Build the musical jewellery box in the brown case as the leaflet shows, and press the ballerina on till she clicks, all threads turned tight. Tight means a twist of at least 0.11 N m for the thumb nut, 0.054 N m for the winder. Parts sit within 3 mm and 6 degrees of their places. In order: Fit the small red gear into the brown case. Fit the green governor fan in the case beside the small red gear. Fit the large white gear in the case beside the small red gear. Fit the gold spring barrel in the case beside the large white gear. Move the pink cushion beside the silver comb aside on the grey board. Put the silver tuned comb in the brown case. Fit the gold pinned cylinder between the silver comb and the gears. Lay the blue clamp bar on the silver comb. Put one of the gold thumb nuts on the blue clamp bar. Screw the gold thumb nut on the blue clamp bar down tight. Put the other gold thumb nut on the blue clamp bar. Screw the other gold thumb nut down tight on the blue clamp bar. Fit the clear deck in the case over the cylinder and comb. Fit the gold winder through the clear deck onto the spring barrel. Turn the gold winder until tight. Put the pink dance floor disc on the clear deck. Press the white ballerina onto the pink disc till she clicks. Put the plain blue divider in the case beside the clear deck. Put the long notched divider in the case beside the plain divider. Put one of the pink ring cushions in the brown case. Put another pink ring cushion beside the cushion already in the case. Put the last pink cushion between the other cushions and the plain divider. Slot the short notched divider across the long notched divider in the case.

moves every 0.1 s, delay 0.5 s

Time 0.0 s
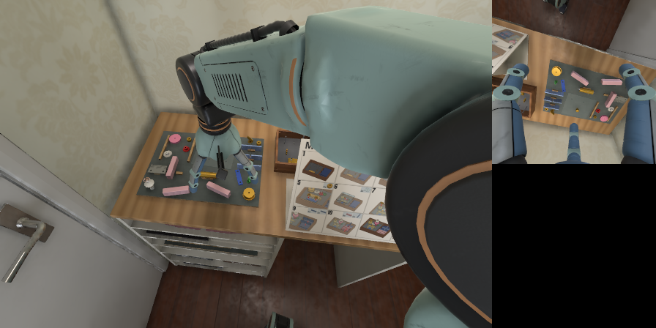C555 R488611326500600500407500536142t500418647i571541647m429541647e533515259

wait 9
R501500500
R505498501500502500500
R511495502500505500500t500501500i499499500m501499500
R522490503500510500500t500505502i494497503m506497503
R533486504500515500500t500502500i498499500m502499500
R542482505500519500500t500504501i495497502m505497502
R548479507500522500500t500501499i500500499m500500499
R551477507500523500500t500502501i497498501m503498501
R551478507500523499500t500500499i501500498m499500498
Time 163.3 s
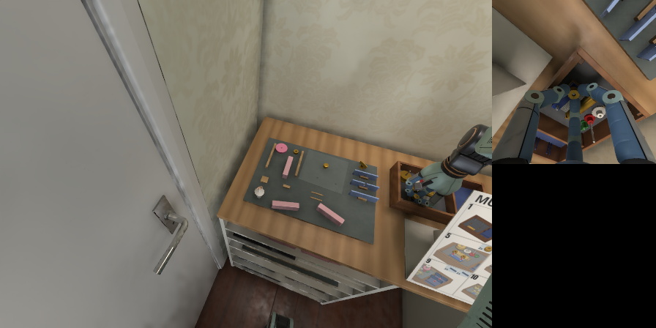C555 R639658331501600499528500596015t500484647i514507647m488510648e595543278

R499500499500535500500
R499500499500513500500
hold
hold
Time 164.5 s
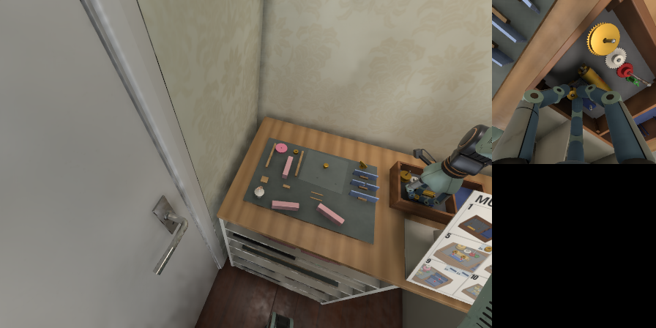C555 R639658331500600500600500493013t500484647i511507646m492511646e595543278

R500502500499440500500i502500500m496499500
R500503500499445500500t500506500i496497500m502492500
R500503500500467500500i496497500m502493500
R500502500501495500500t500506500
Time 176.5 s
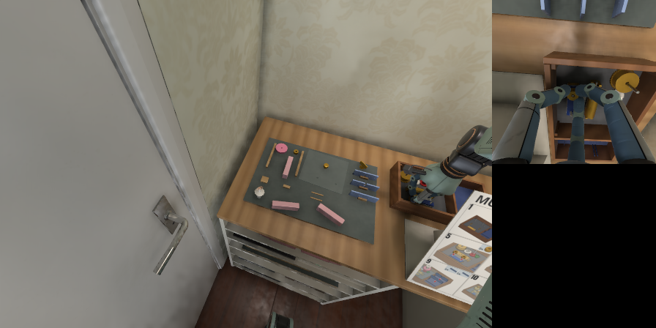C555 R638659331500600500574500567011t500485647i511504646m494513645e595543278

hold
hold
hold
R501500498500509500500
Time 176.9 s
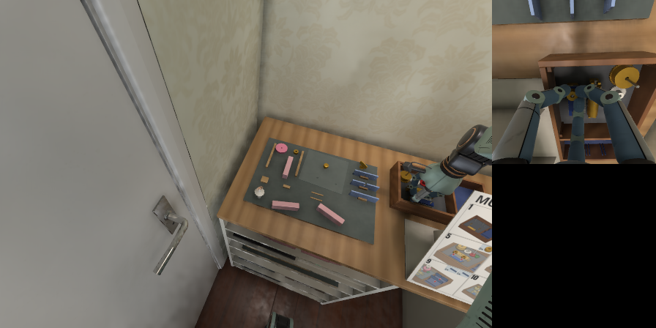C555 R638659331500600500581500559011t500485647i510505645m495513645e595543278

R501500497499518500500
R501500497499522500500t501520489i483494490m507472487
R500500497500522500500t501520489m506473488
R500500497500522500500t501520489
R500500497500521500500t501520489
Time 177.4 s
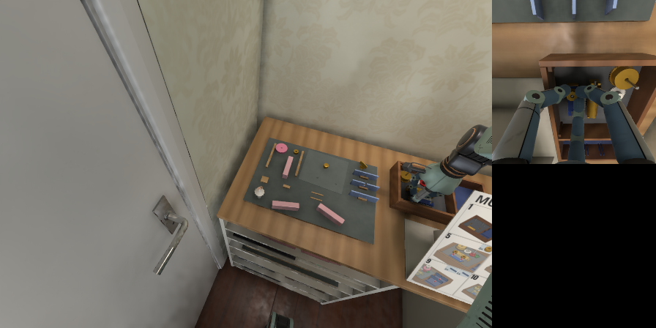C555 R638659332500600500579500561010t500485647i509506645m495513645e595543278

R500500497500513500500t502520488
Rt502520488i482495489
Rt502520488
Rt502520488
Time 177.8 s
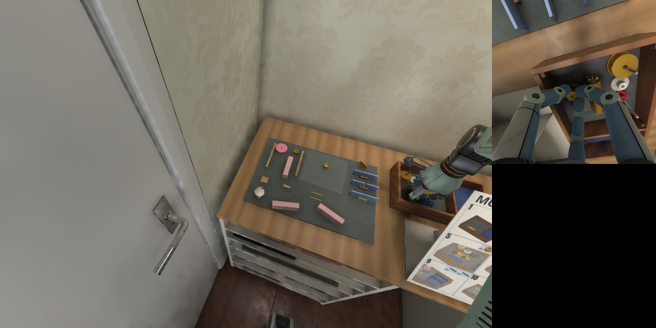C555 R638659331500600500595500533010t500485647i510505646m495512645e595543278

Rt501516492i486496492m506480491
Rt500505498i495499498m503495498
R499499498500497501500t500499500i501500500m499500500
R499498498500480501500t500497500i502501500m497501500
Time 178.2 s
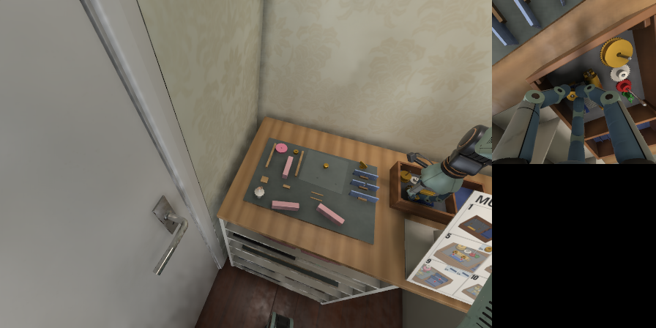C555 R639659331500600500598500518010t500485647i510505646m495512645e595543278

R500497498500461500500t500495500i503502499m495501500
R500496499500452500500
R500497500500450500500t500498500
R500499500500450500500i501501500m498500500
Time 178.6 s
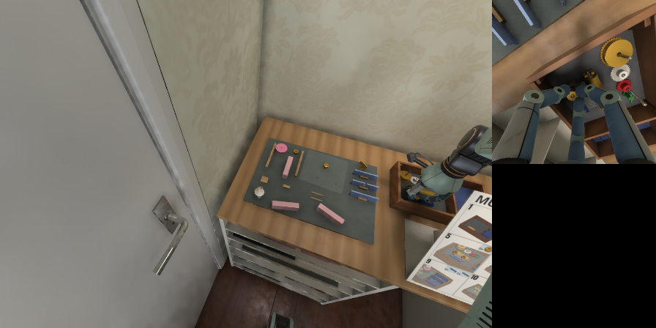C555 R639659331500600500598500518012t500485647i511506646m496513645e595543278

R500500500500450500500i502501501m495498501
R500502500500451500500m495497501
R500503500500454500500t500505500i497499501m498493502
R500503500500473500500m500494501
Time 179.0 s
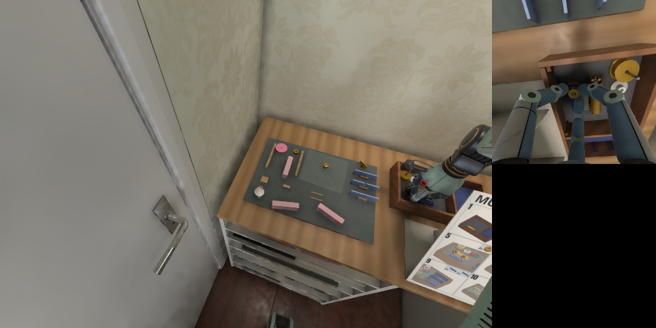C555 R638658331500600500580500560019t500480647i514508646m492515645e595542277

R499502500500493500500t500506499i496498500m502495500
Rt500501500i499500500m504496500
Rt500504498i495497497m506497497
Rt500510495i487493493m513492492
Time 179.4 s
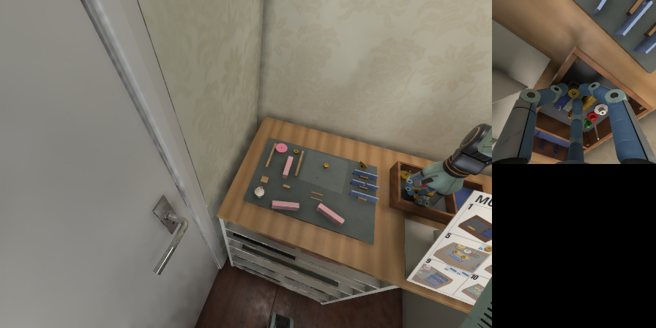C555 R639658331499600500517500598021t500481647i516508646m488513646e595542277

Rt500516492i481489488m520489487
R500500500500502500500t500512494i485491492m515491491
R500500500500509500500i486492492
R500501500500516500500t500512494m515491491
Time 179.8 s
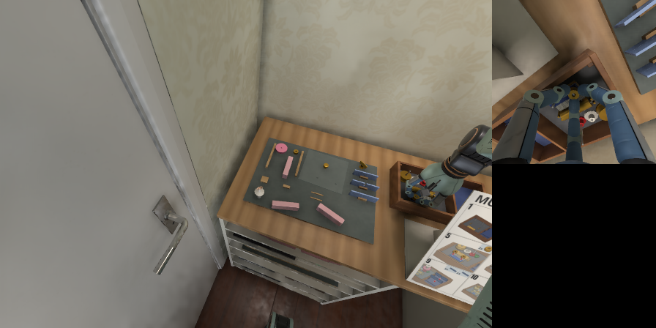C555 R638658331499600500495500600014t500485647i513508646m487508647e595543278

R500501500500520500500i485491491
R500501500500521500500t500513493i484491490m516489490
R500501500500521500500t500515492i481491488m517486488
R500501500500521500500t500517491i479491487m518484486
R500501500500521500500i478492487m517482486
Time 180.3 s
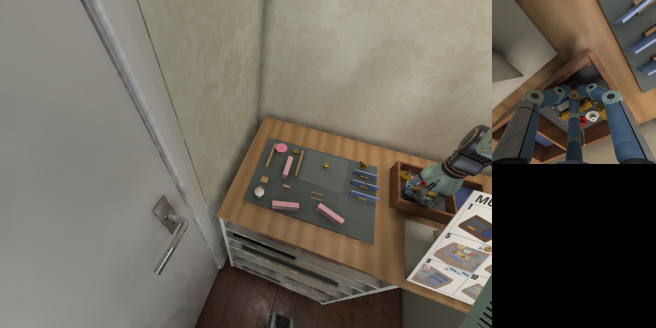C555 R638658331499600500501500600013t500486646i512507646m488508646e596543278

R500500500500521500500i478494487m515480486
R500500500499521500500i477495487
R500500500499519500500i478497488m513477486
R501500499500512500500i478498489m512475486
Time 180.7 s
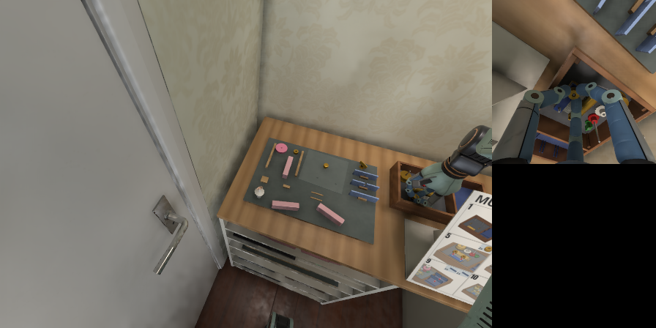C555 R639659331500600500535500594013t500486646i513504646m491511646e596543278

R501500499
Ri478500489m510473486
R500500500i478501490m510472486
Rt501517491i478502490m509471486
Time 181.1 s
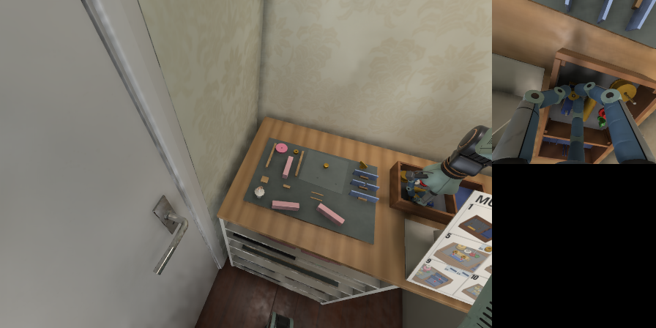C555 R638659331500600500559500581012t500486646i512502645m493513646e596543278

hold
hold
Rt501518490i479502490
R501500499500501500500
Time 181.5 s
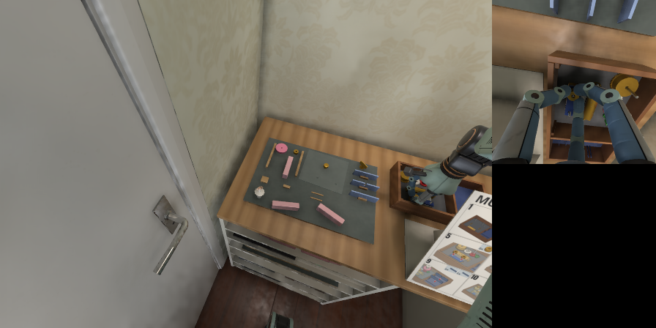C555 R638659331500600500567500574012t500486646i512502645m493514645e595543278

R501500498500507500500t501517491
R502500497499516501500t501517491i483497491
R502499497499521501500t501517491i487493492
R501499497500521500500t501518490i490491493
R500499497500515500500t501518490i487486489m508473488
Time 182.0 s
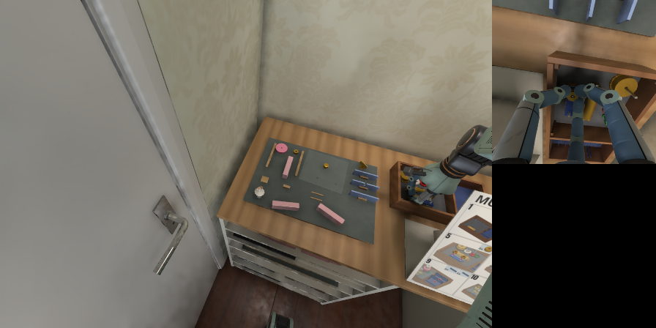C555 R638659331500600500567500574011t500486646i510505645m492513646e595543278

Rt501518490i488489491m507474488
hold
hold
R499499497499494500500t501517492i489492492m510481490
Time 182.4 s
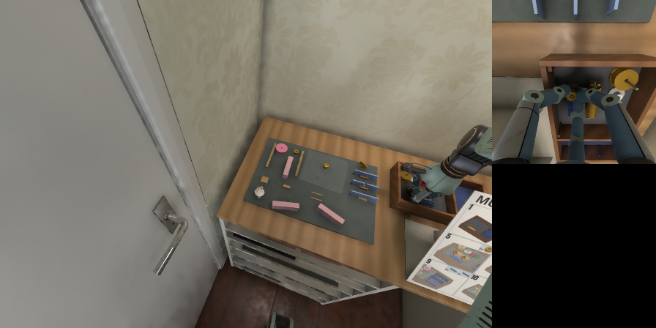C555 R638659331500600500580500560011t500485647i505510644m494512645e596543278

R499498497499489500500t500507497i495496497m504494497
R500497498500492500500t500499500i501500500m499500500
R500498498t500497500i502501500m498501500
Rt500496500i503501500m497501500
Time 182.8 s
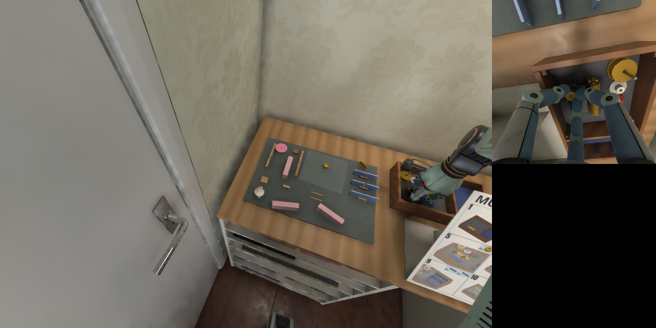C555 R638659331500600500587500549010t500484647i506508644m493511645e595543277

hold
R500498499t500499500
R500494500
R499488500500499500500
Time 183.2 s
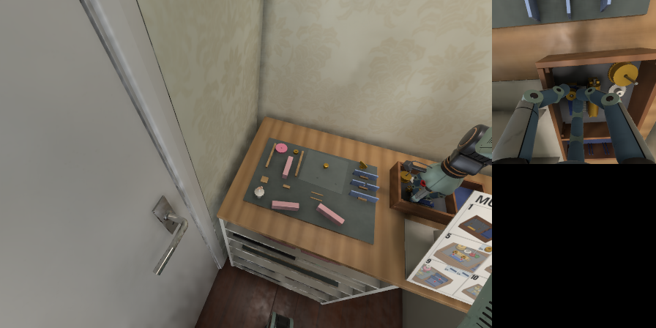C555 R638658331500600500582500557012t500483647i506509645m493512646e595543278

R496484502500496500500i503500500m497499500
R490483506500490500500i505500501m495498500
R478487513500478500500t500501500i506500502m495498501
R466492521500466500500m496498501
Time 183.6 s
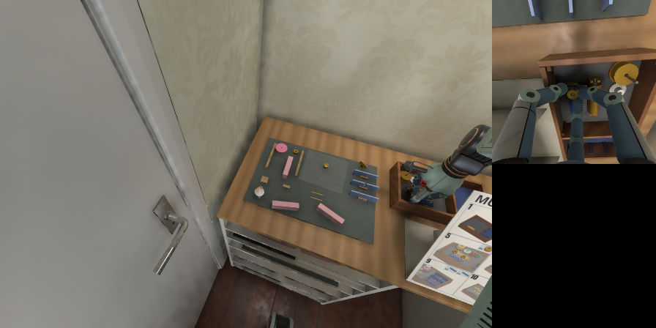C555 R638658331500600500582500558018t500479647i509510645m490513646e595542277

R458496526500457500500i503500501
R453498528500451500500
R452499528500450500500
R451500529500450500500
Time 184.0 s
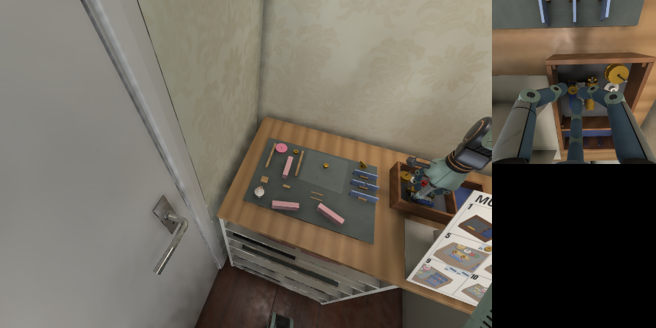C555 R636652332500600500577500563019t500480647i511510645m488512645e593539276

R451500529500450500500
R451500529500450500500
R452500529500451501500
R451500529500450501500t500501499i500499500m500499500
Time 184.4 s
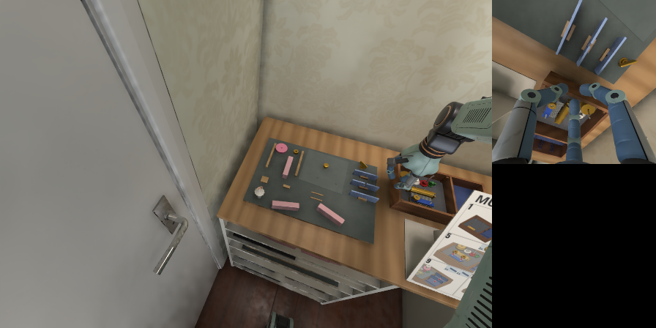C555 R620649342500600500528500596022t500481647i516510646m484510646e585538280

R452500529500450500500
R451500529501450500500t500501500
R452501528501451500500
R452501528500450500500
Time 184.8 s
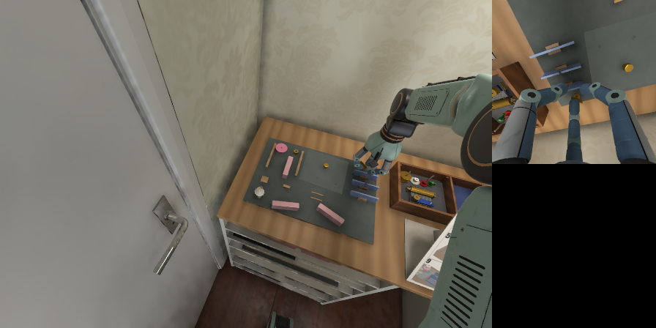C555 R599649355501600500455500589022t500481647i516510646m484510646e575540286

R455502526500453500500
R458505524500457501500i499500500
R466508520501465501500
R475510515501474500500
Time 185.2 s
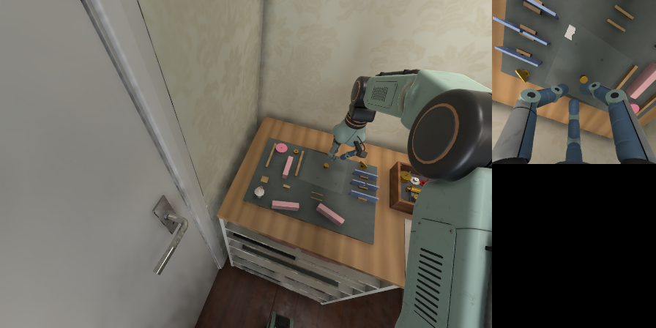C555 R578649368500600500406501535021t500482646i516509646m484509646e565546292

R486510509501485500500
R494510504500493500500
hold
hold
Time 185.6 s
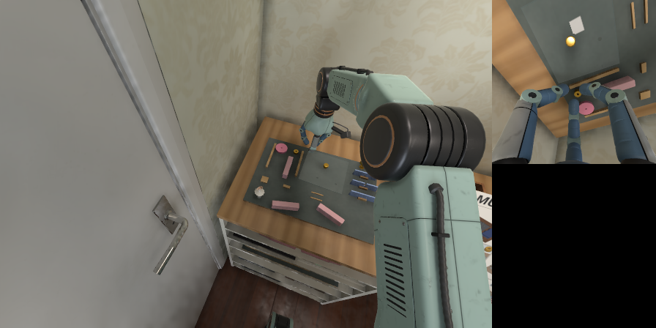C555 R558650379500600499406500466021t500482647i516509646m484509646e556556299

R500500500
hold
R500501500i501500500
R500506500
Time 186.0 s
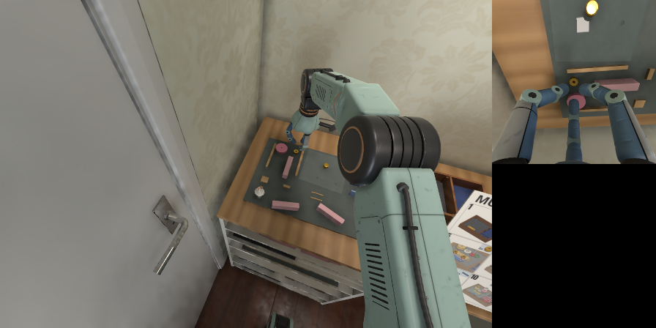C555 R551655384501600500418500442020t500482647i515509646m484509646e552563302

R499512501t500499500i501501500m499501500
R499520501
R499524502
R499521501
R500513500
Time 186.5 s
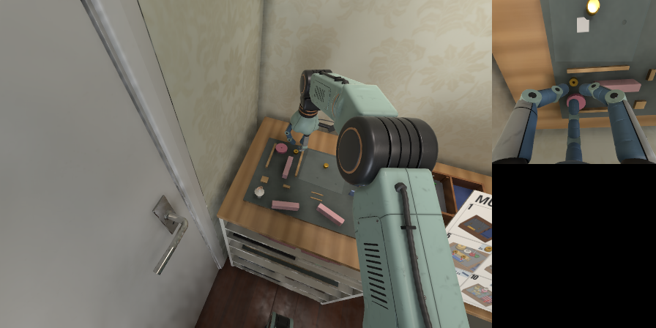C555 R551655384500600500418500442020t500482647i516509646m484509646e552563302

hold
hold
R500501500
Rt500505500i496497500m504498500
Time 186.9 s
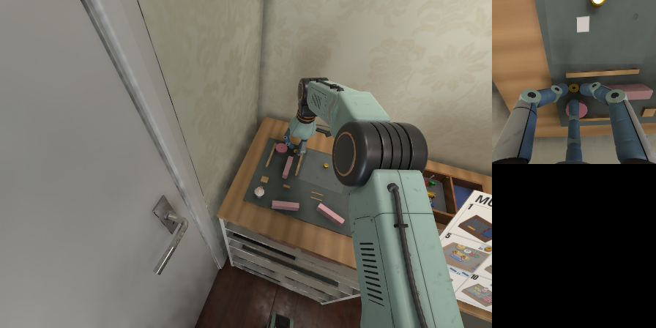C555 R551663384500600500418500442022t500481647i516510646m483510646e552568304

hold
Rt500506500m504498500
R499501500500500501500t500506499i496497500m504498500
Rt500503498i498499499m501499499
Rt500505497i494497497m505497497
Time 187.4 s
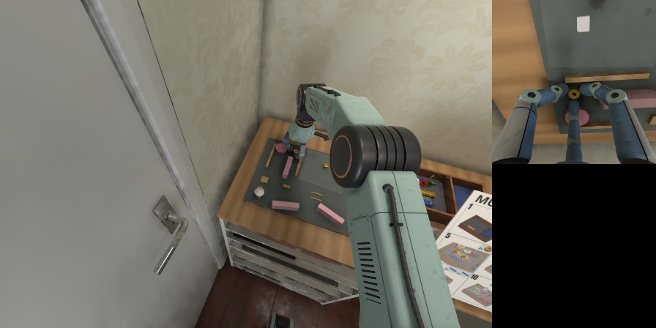C555 R551666384500600500418500442022t500481647i516510646m483510646e551570304

Rt500507496i491495495m508495495
hold
hold
R500494500
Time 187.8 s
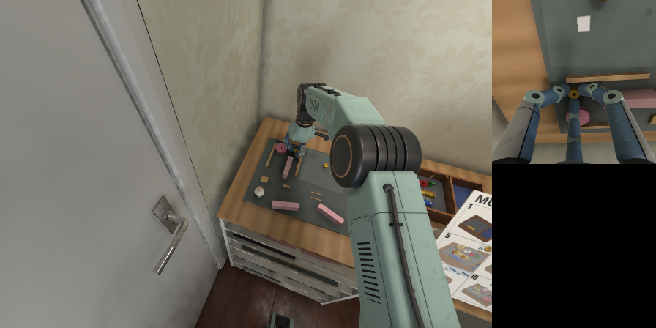C555 R551666385500600500418500442016t500485648i514508647m486508647e552570304

R501486499
R505472497500504500500
R512464493500509500500
R527464485500519500500
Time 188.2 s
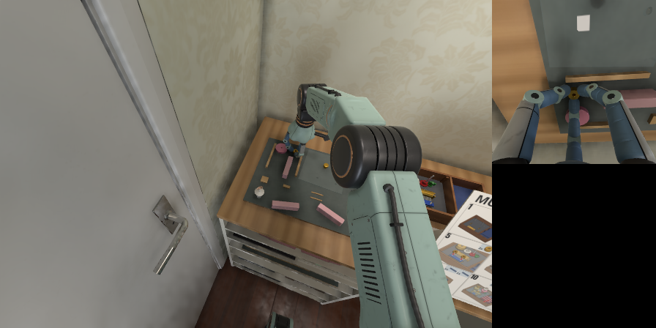C555 R551666384500600500418500442014t500485646i513507646m487508646e552570304

R541472477500529500500
R549483473499536500500
R551493471499538500500
R553498470499539500500
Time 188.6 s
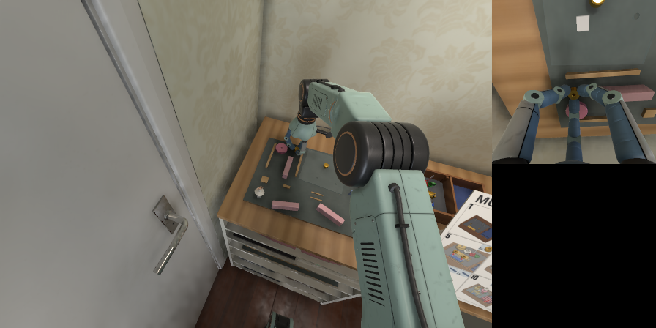C555 R552660384500600500417500444014t500485646i513507646m487508646e552565303

R552499470499539500500
R553500470499539500500
R553500470500539500500
R554500470500539500500
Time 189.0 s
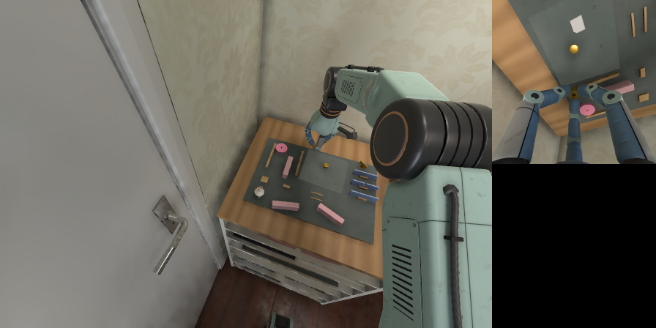C555 R567648375500600501402500480014t500485646i512507646m487508646e560550296

R553500470499539500500
R552500470499539500500
R552500470499539500500
R553500469499538500500
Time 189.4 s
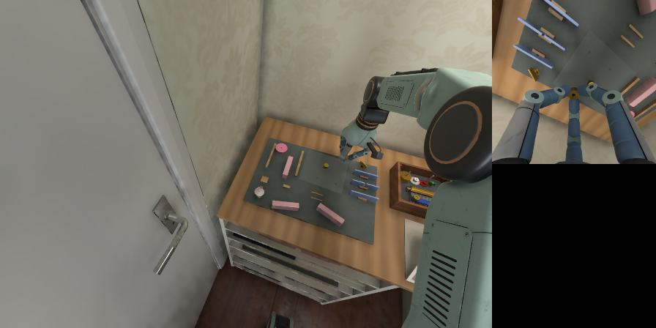C555 R589647362500600500407500538014t500485646i512507646m487508646e571542289

R552500470499538499500
R550500472499537499500
R546500474500534500500
R538500478500528500500
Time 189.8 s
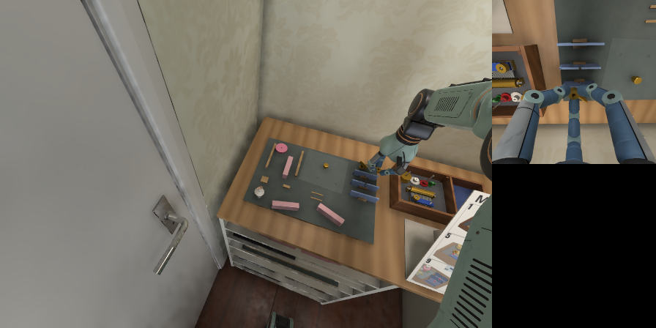C555 R615647347499600500451499587014t500485646i512507646m487508646e584538281

R530500483500522499500
R521500488500515499500
R512500493500509500500
R505500497499504500500
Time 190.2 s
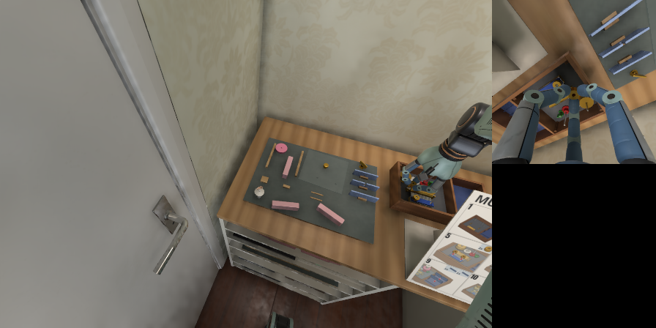C555 R637647334499600500505500600014t500485646i512507646m487508646e594539275

hold
R500500500500500499500
R500500500
hold
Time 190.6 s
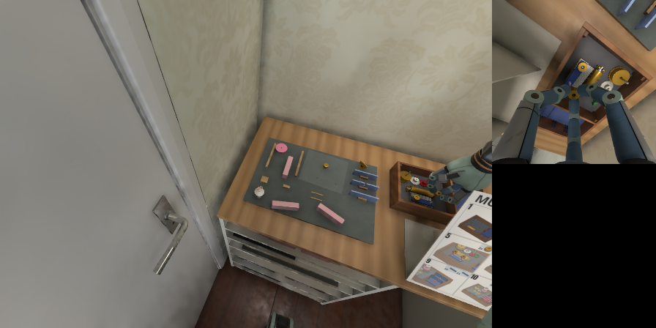C555 R648647328499600500532500595014t500485646i512507646m487508646e598540273

R499501500
R499504500
R500509500
R500514500i491496495
